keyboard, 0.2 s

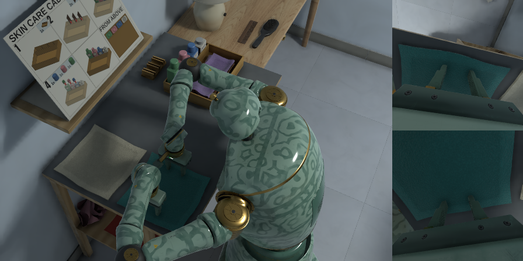R -63 1459 934, 1 100 0, -88 1 47, 50. L -147 1459 774, 0 100 0, -88 0 47, 50. Base. Camera 1481, 1 79 61, 100 -1 0

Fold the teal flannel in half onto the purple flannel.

R> f1 L> f1
